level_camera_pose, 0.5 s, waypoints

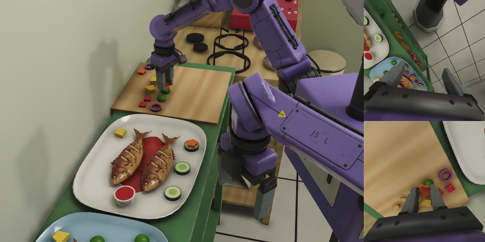R -60 767 1219, -1 100 1, -61 0 -79, 31. L 112 578 533, 0 100 -1, 56 0 -83, 94. Base. Camera 844, 0 61 79, 100 0 0
R485692555499600501439500421031 L528645383500600499556500417094 B500500500

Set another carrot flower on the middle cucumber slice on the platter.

R494692504500600500459500409030 L528645383500600500556500417094
